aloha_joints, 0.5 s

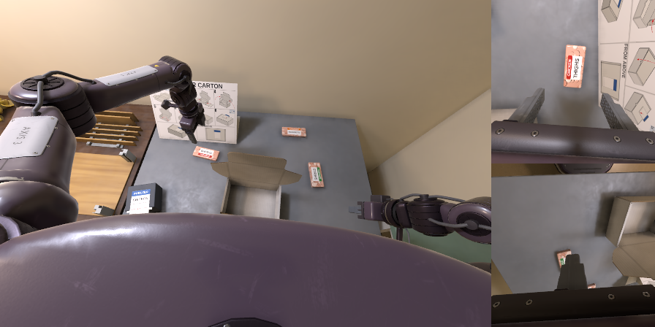R joints 30 106 -78 132 -24 -8 104, 284 -329 239, 26 25 -93, -7 97 25, 0. L joints 77 33 -99 62 -70 -3 20, 569 247 201, 1 0 -100, 99 -17 1, 84. Torso joints 947. Base. Camera 114 3 838, 45 4 -89, 9 -100 0
[1.336, 0.567, -1.733, 1.075, -1.213, -0.045, 0.345, 0.77, 0.522, 1.842, -1.361, 2.302, -0.425, -0.145, 1.819, 0.00, 0.947, 0.000, 0.000, 0.000]

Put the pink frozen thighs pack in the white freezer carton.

[1.336, 0.563, -1.734, 1.069, -1.213, -0.044, 0.343, 0.77, 0.523, 1.838, -1.359, 2.300, -0.428, -0.144, 1.820, 0.00, 0.947, 0.000, 0.000, 0.000]
